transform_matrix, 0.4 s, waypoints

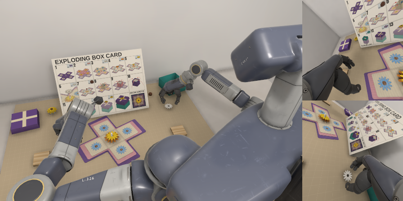R 598 -137 52, 0 0 -100, 67 74 0, 47, tips 15 16 125, 24 78 125, 7 78 126, -10 40 66, -21 39 60. L 544 360 108, 0 0 -100, -91 -42 0, 60, tips 15 -9 125, 24 -85 126, 6 -84 125, -10 -40 66, -22 -39 59. Camera -149 405 816, 67 -38 -64, -48 -87 2
right matrix: -0.744 0.668 0.000 0.598 0.668 0.744 -0.002 -0.137 -0.001 -0.001 -1.000 0.052; gripper: 0.047; thumb: 0.015 0.016 0.125; index: 0.024 0.078 0.125; middle: 0.007 0.078 0.126; ring: -0.010 0.040 0.066; little: -0.021 0.039 0.060
left matrix: 0.421 -0.907 0.001 0.544 -0.907 -0.421 -0.001 0.360 0.001 0.000 -1.000 0.108; gripper: 0.060; thumb: 0.015 -0.009 0.125; index: 0.024 -0.085 0.126; middle: 0.006 -0.084 0.125; ring: -0.010 -0.040 0.066; little: -0.022 -0.039 0.059

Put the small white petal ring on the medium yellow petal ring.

right matrix: -0.744 0.669 0.000 0.598 0.669 0.744 -0.003 -0.136 -0.002 -0.002 -1.000 0.050; index: 0.023 0.079 0.126; ring: -0.010 0.041 0.066
left matrix: 0.421 -0.907 0.000 0.544 -0.907 -0.421 -0.001 0.360 0.002 0.000 -1.000 0.108; ring: -0.010 -0.041 0.065; little: -0.021 -0.039 0.059
